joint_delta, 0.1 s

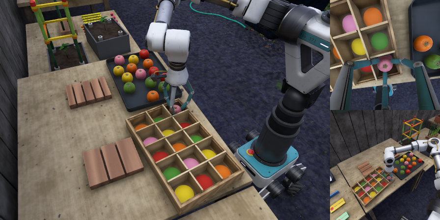R joints 118 51 -113 103 -80 80 6, 525 -201 55, 0 0 -100, -74 -67 0, 40, tips 0 -26 198, 22 14 199, -24 14 199. Torso joints 241. Base. Camera 927 349 736, -38 -59 -71, -84 54 1

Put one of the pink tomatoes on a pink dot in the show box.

R500500500500500500500499t500499500i501500500m500500500 B500500500
